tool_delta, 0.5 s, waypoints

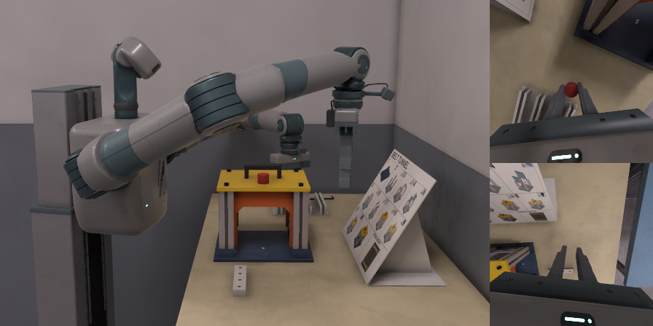R 223 302 1303, 0 100 0, -21 0 -98, 24. L 147 515 1903, 0 100 0, -87 0 -49, 31. Base. Camera 580, 0 20 98, 100 0 0

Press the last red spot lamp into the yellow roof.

R500500500 L548564347500505500490 B500500500
